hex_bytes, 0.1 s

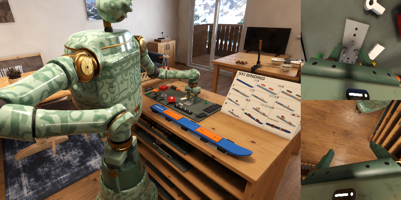R -99 478 429, 1 100 -1, 37 0 93, 110. L 291 633 1251, 0 100 0, -67 0 74, 53. Base. Camera 653, -2 44 90, 100 4 0

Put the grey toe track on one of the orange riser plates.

8008008008008008000007FE7FE7F580D7FF7FEE12800800800
